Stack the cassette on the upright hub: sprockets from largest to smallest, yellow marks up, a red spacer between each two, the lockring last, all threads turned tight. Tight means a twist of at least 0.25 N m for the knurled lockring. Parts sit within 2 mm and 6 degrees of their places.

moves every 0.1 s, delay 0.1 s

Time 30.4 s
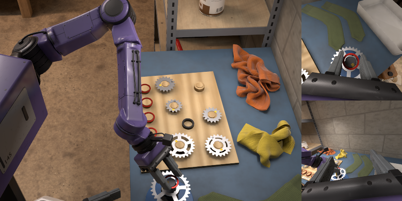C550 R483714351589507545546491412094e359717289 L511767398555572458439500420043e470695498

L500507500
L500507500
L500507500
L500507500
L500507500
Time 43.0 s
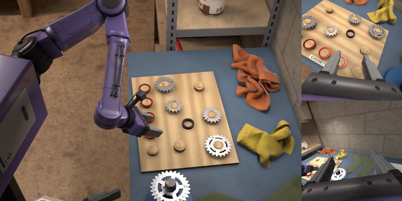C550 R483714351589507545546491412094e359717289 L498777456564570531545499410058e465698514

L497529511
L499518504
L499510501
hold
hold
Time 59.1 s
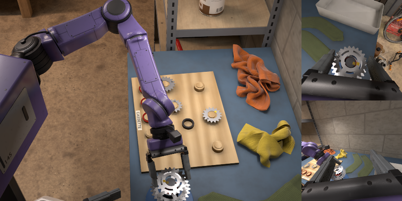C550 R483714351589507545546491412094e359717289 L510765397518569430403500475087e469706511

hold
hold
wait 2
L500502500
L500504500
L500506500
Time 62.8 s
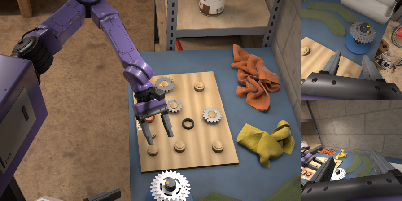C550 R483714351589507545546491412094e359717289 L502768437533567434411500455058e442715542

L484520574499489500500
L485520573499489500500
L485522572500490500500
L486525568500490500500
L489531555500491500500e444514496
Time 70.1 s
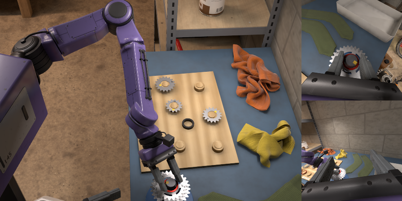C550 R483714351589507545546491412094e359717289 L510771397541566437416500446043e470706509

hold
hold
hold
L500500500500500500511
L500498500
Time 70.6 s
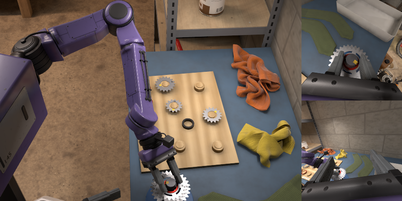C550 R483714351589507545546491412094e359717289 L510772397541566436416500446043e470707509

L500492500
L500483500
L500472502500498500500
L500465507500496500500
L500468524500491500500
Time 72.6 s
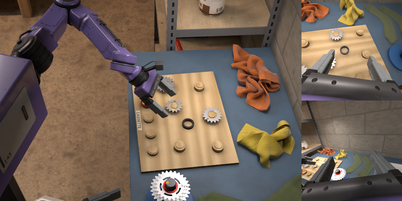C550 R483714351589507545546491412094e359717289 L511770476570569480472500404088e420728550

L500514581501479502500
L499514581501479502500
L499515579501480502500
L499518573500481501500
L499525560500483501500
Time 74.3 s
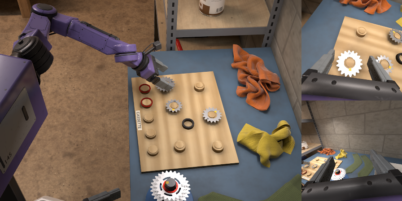C550 R483714351589507545546491412094e359717289 L511788520569571512517500401088e397739549

L499515501
L500510500
hold
hold
hold
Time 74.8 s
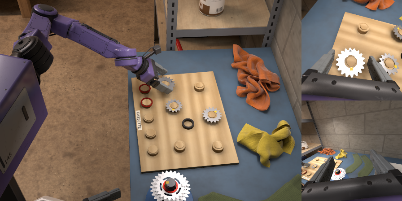C550 R483714351589507545546491412094e359717289 L510793521569571512517500401088e397740549

L500500500
L500500500500500500460
L500500500500500500460
L500500500500500500460
L500500500500500500490
L500500500500500500490
L500500500500500500490
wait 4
L500493500
L500486499
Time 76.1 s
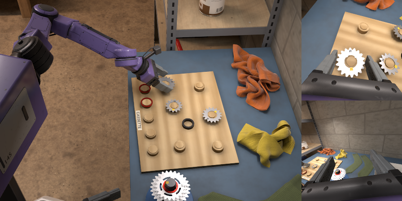C550 R483714351589507545546491412094e359717289 L510794521569571512517500401075e398740549

L500474495500501500500
L500467487500502500500
L500465472500504500500
L501467455500505500500
L501472441500505500500
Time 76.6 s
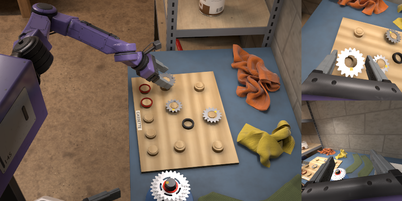C550 R483714351589507545546491412094e359717289 L510785518569571511516500401075e398738550

L501477432500505500500
L501480428500505500500
L500482426500506500500
L500482426500506500500
L500482426500506500500
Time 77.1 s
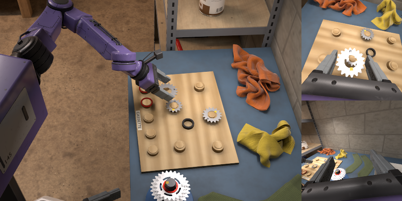C550 R483714351589507545546491412094e359717289 L511775493570571506509500400075e415731551

L500482426500506500500
L500482425500506500500
L500481425500506500500
L500481425500506500500
L500482425500505500500
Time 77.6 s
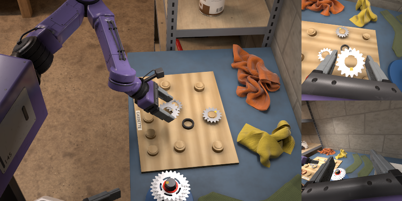C550 R483714351589507545546491412094e359717289 L511769464570571501501500400075e443712541

L499483425500506500500
L499484425499506500500
L499485424499506500500e537481437
L500487424499506500500
L500490424499506500500
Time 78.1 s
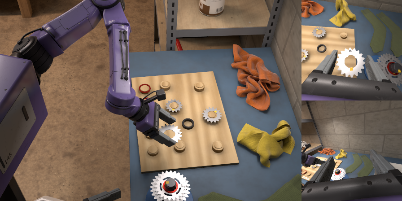C550 R483714351589507545546491412094e359717289 L511762436570571496494500400075e463698517

L500493425500506500500
L500497428500506500500
L500504437500505500500
L500511449499505500500
L500517467
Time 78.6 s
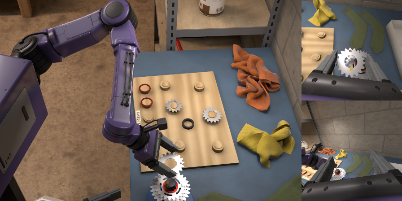C550 R483714351589507545546491412094e359717289 L512760410570571492488501401075e472695492

L500519482
L501515494
hold
hold
hold
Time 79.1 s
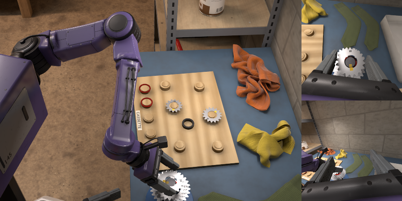C550 R483714351589507545546491412094e359717289 L511766399569571489485500401075e474699484

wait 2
L500501501
L499502501
L499505501
L499506500
L500507500
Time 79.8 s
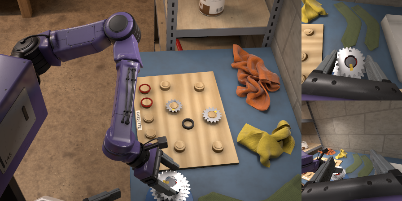C550 R483714351589507545546491412094e359717289 L511766399569571489485500401075e474699484

L500507500
L500507500
L500508500
L500508500
L500508500
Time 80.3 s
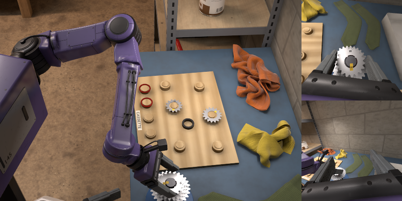C550 R483714351589507545546491412094e359717289 L511769399569571489485500401075e475701484

L500508500
L500507500
L500505500
hold
hold
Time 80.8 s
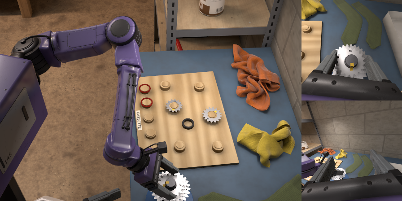C550 R483714351589507545546491412094e359717289 L511772399569571489485500401075e475702483

L500500500500500500511
L500498500
L500491500
L500482500
L500472503500498500500
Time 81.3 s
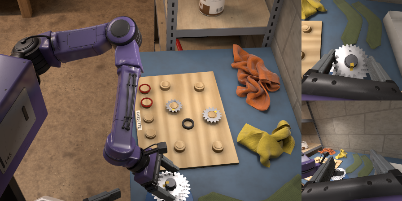C550 R483714351589507545546491412094e359717289 L512772399569571489485500401086e475702483

L499466508500494500500
L495470526500488500500
L492480545500483500472
L488494563500478500500
L486506574500476500500
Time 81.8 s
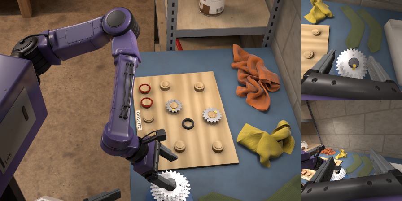C550 R483714351589507545546491412094e359717289 L510761405570571495494500400079e473696487

L485513579500474501500
L485516581501474501500
L485517581501473501500
L484517581501473501500
L484517581500473500500
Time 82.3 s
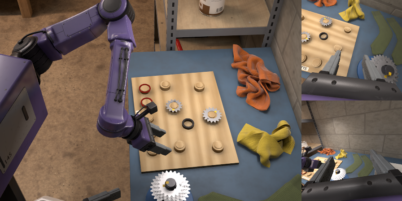C550 R483714351589507545546491412094e359717289 L505765433568572517526499403058e469694501

L483517581500473500500
L483517581500474500500
L483518581501474501500
L483518580501474501500
L483518580501473501500
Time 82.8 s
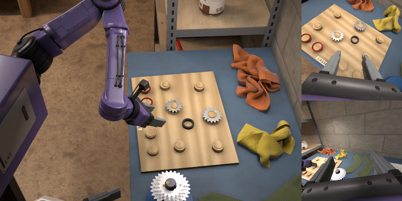C550 R483714351589507545546491412094e359717289 L499771464558572539557499418058e461696519

L483519578500474500500
L484521573500475500500
L486527560500478500500
L489533545501481500500
L493533527501485501500
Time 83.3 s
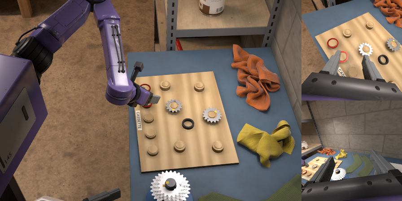C550 R483714351589507545546491412094e359717289 L493778493541572555580499441058e448705536

L496529514501489501500
L498519505
L499510502500497500500
L499504501
hold
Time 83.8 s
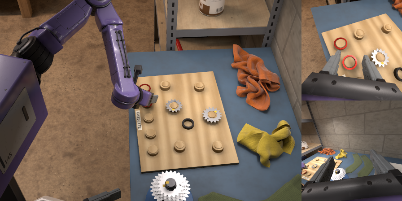C550 R483714351589507545546491412094e359717289 L492789500532572561588501453058e450708535

hold
hold
L500507500
L500513501
L500516501
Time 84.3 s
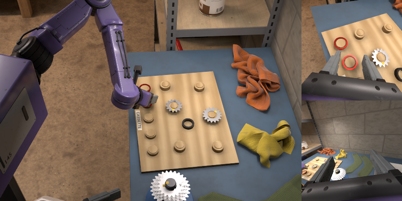C550 R483714351589507545546491412094e359717289 L491790500532572561588500453058e450708536

L500515501
L500510500
hold
hold
hold
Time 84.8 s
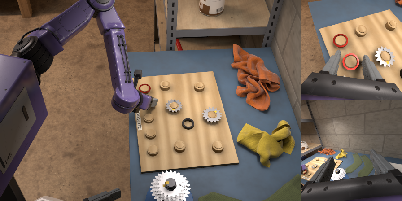C550 R483714351589507545546491412094e359717289 L491794500532572561588500453058e452710534

L500500500500500500460
L500500500500500500460
L500500500500500500460
L500500500500500500490
L500500500500500500490
L500500500500500500490
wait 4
L500493500500501500500
L500485499500503500500
L501473494500507500500
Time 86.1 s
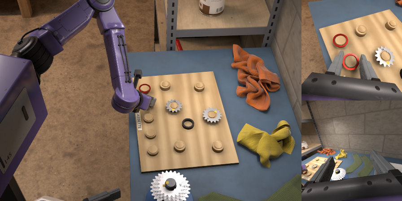C550 R483714351589507545546491412094e359717289 L492794500533572561588500453043e452710534

L503465487500512500500
L507462471500517500500
L510464455500521500500
L513468440501524500500
L514472431501526500500
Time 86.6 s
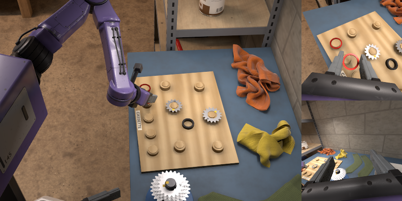C550 R483714351589507545546491412094e359717289 L493782493542572555580500440043e449705535

L515474426500527500500
L514476425499528500500
L514476425499528500500
L514476425499528500500
L515476424499528500500
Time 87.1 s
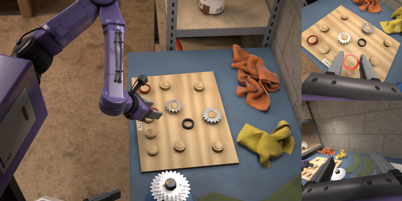C550 R483714351589507545546491412094e359717289 L498772469557572540557501418043e459697521

L515476424499528500500
L515478423499528500500
L515479423499528500500
L515483422499528500500
L514486422499528500500
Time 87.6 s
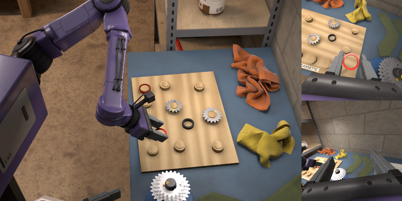C550 R483714351589507545546491412094e359717289 L504763437568572515520501402043e466692507

L514491422499527500500
L514495425499526500500
L512503433499524500500
L510510445499521500500
L507517463499516500500
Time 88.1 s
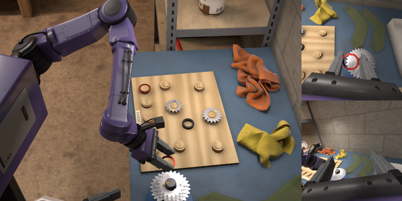C550 R483714351589507545546491412094e359717289 L509759408568572491486501401043e471694493

L504519479499512500500
L502516491
hold
hold
hold
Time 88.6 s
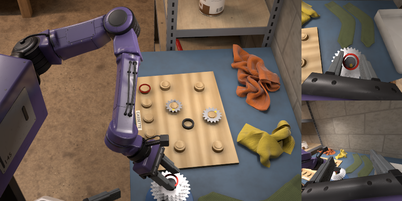C550 R483714351589507545546491412094e359717289 L511765399566572479470500405043e473699490

hold
hold
L500502500
L500503500
L500505500
L500506500
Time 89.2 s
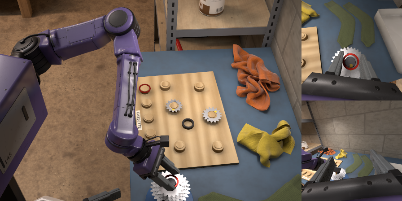C550 R483714351589507545546491412094e359717289 L511766399566572479470500405043e474699490

L500507500
L500507500
L500507500
L500507501
L500507501
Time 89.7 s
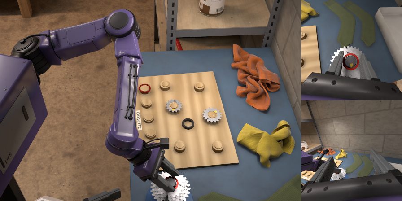C550 R483714351589507545546491412094e359717289 L511768399566572479470500405043e474700489

L500507501
L500507500
L500507500
hold
hold
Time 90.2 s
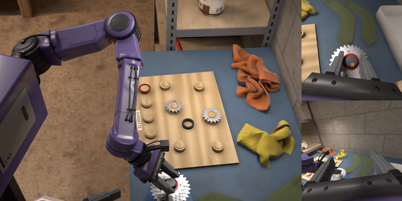C550 R483714351589507545546491412094e359717289 L511771399566572479470500405043e474702489

hold
L500500500500500500511
L500499500
L500492500
L500485500
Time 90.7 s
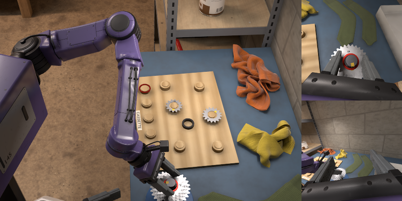C550 R483714351589507545546491412094e359717289 L511771399566572479470500405054e474702489

L501476501500497500500
L502472504500494500500
L507472515500488499500
L512477526500483499527
L518487538500478499500
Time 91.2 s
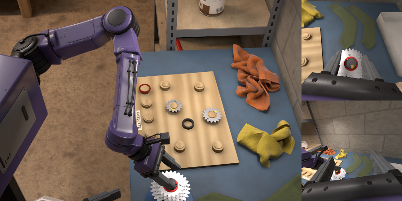C550 R483714351589507545546491412094e359717289 L512763401568572484477500403054e473698489

L521498545500475500500
L523506549500474500500
L523510550500474500500
L523511550500474499500
L523512551501474499500
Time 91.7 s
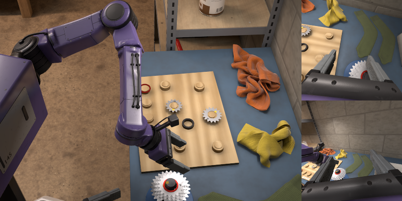C550 R483714351589507545546491412094e359717289 L520762418569572506509500400081e472695493

L523511551501474499500
L523511551501474499500
L522511550501474499500
L522512550501474499500
L522512550500474500500
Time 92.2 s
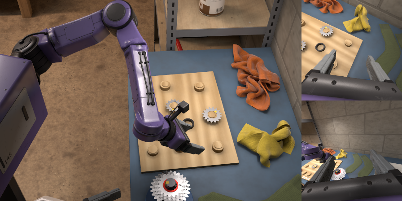C550 R483714351589507545546491412094e359717289 L529767437564571530542500409081e472697496

L522512550500475500500
L522512550500475500500
L522511550501475499500
L522511549501474499500
L521511549501474499500
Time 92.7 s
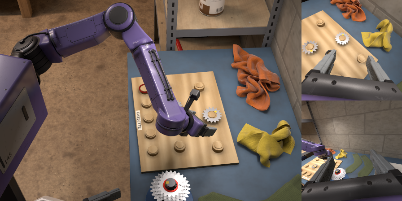C550 R483714351589507545546491412094e359717289 L537771455552571548568500426081e472700497

L521511549501474499500
L521512549501474500500
L521514548501475500500
L520518546500475500500
L516525538500476499500
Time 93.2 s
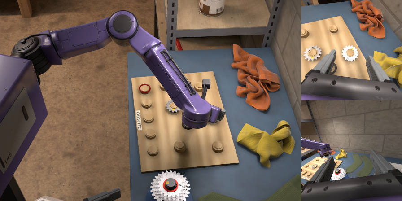C550 R483714351589507545546491412094e359717289 L546776475530570565590501457081e474706495

L512530529500478499500
L506530517501483499500
L503526509501488500500
L500517503
L500509501
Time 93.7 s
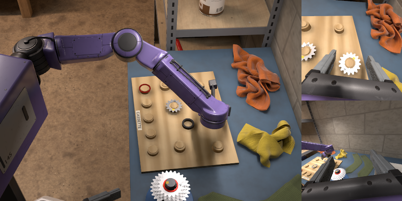C550 R483714351589507545546491412094e359717289 L550786485514569571598500480081e477716488

hold
hold
hold
L500507500
L500513500
L500516500
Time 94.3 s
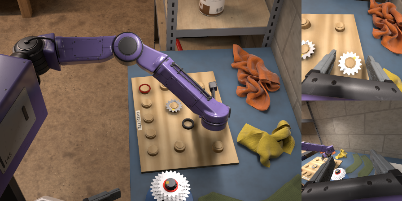C550 R483714351589507545546491412094e359717289 L550788485512569571598500482081e477718486

L500515500
L500510499
hold
L500502500
hold
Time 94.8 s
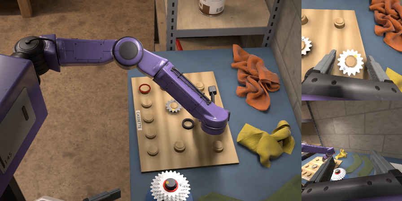C550 R483714351589507545546491412094e359717289 L550793485512569571598500482081e477722485

L500500500500500500460
L500500500500500500460
L500500500500500500460
L500500500500500499490
L500500500500500499490
